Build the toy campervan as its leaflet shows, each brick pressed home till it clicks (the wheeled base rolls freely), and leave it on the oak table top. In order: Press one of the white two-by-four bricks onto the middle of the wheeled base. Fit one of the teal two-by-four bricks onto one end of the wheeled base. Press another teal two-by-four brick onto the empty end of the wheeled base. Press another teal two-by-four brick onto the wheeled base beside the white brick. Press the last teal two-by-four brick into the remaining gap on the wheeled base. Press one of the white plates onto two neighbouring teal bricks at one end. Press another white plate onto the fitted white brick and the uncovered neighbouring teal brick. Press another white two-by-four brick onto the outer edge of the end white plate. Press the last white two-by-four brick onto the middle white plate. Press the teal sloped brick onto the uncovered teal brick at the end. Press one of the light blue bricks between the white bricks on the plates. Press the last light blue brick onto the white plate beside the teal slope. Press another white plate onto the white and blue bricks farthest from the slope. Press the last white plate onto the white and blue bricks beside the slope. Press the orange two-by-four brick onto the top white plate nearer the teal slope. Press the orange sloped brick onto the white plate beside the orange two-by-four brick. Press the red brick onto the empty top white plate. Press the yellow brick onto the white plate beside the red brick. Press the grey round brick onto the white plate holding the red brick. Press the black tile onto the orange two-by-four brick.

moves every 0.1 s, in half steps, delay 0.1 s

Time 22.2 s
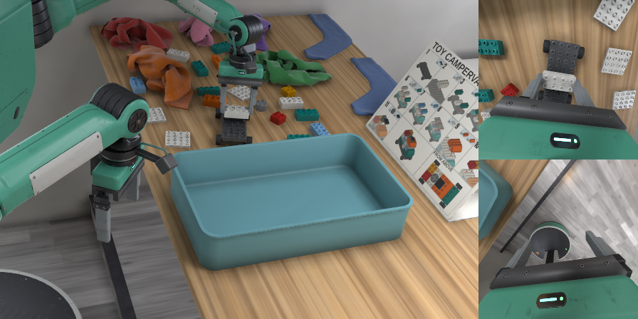C535 R468701487500600500473500404110e407659419 L522740649500598482400500496062e447673712

hold
hold
hold
hold
L498498500
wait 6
L496510499500500498500
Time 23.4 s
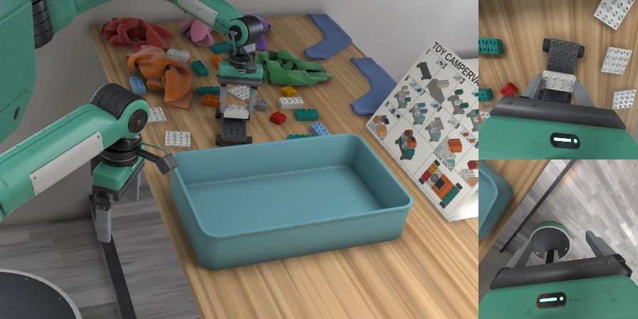C535 R469701487500600500473500404110e407659419 L522740650500598483400499496062e447673712

L494522499
L494522501500500498500
L498512499
L496502499
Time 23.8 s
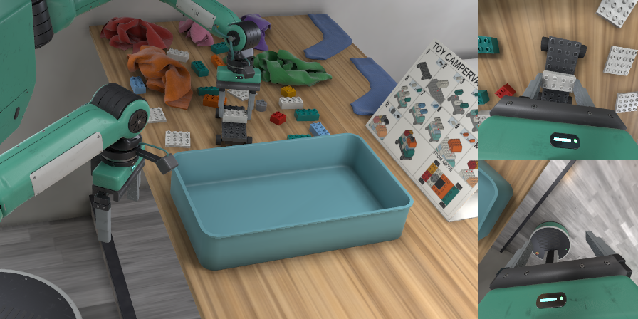C535 R469701487500600500473500404110e407659419 L522744650501598482400501496062e446674712

L496500499
L494500499
L494502499
L496510499
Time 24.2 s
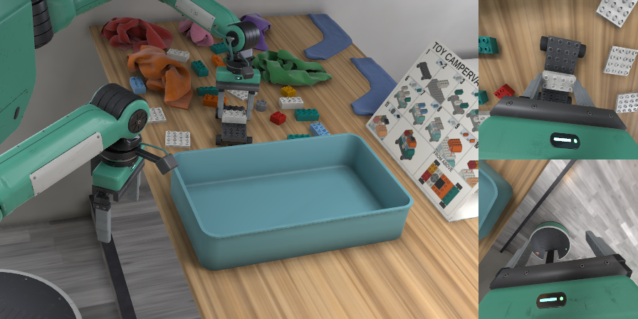C535 R469701487500600500473500404110e407659419 L521744650501598482400501496062e446674713

L500518498
L500526500
L500532502
L499534504
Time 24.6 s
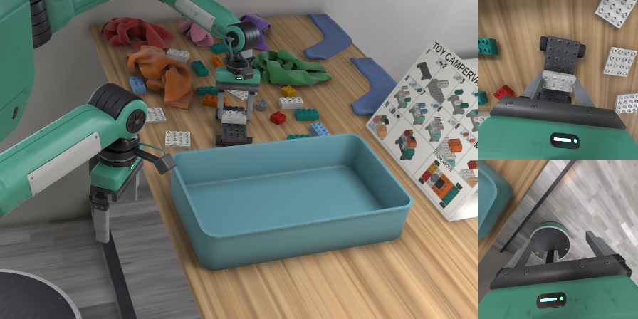C535 R468701487501600500473500404110e407659419 L521744649501598482400500496062e447674712

hold
hold
hold
L499520504
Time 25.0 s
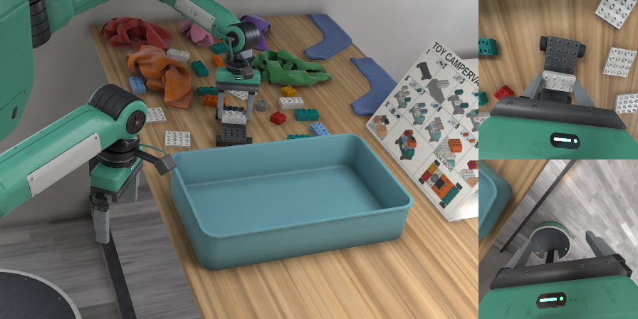C535 R468701487501600500473500404110e407659419 L521744649501598482400500496062e447674712

L499506504
L499496504
L499490502e501490498
L498488499
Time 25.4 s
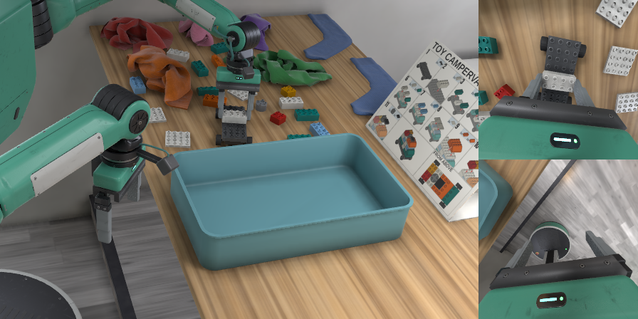C535 R469701487500600500473500404110e407660419 L521744650501598482400500496062e446674712

hold
L496496499
hold
hold
hold
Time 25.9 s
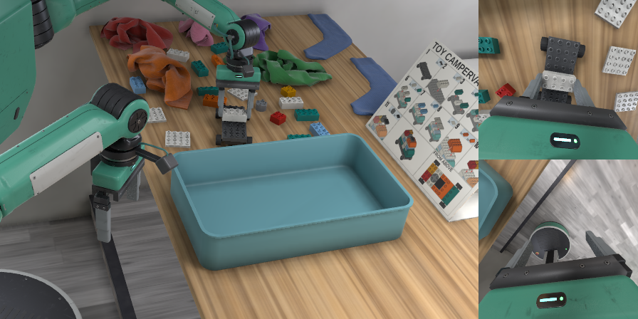C535 R469701487500600500473500404110e407659419 L521743650501598482400501496062e446673713

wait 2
L500500498
L501504498502500500500
L500506498
L498506499
hold
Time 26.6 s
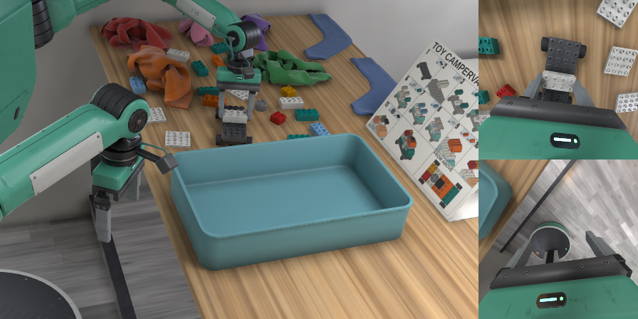C535 R469701487500600500473500404110e407659419 L522744649501599483400501496062e447673712

L494500499
hold
L494502499
L496510501
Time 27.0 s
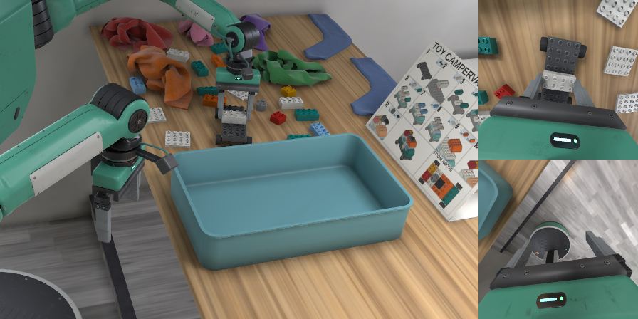C535 R469701487500600500473500404110e407659419 L521744649502599483400501496062e446673712

L498518500
L498524500
L498530500
L499528502
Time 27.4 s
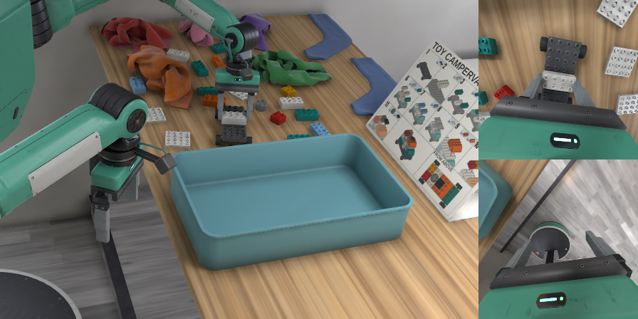C535 R468701487501600500473500404110e407659419 L521745649502598482400501496062e447673712

hold
hold
hold
L499512504
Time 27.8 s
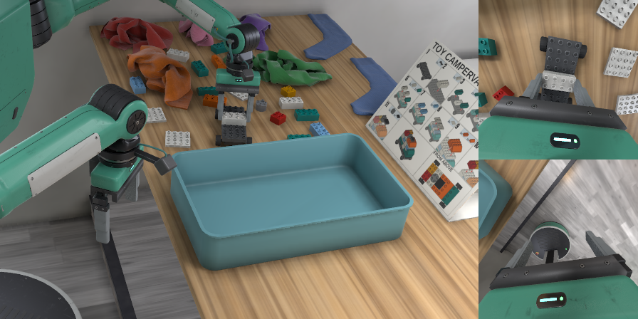C535 R468701487501600500473500404110e407660419 L521745649501598482400500496062e447673712

L499502504502500500515
L499498504
hold
hold
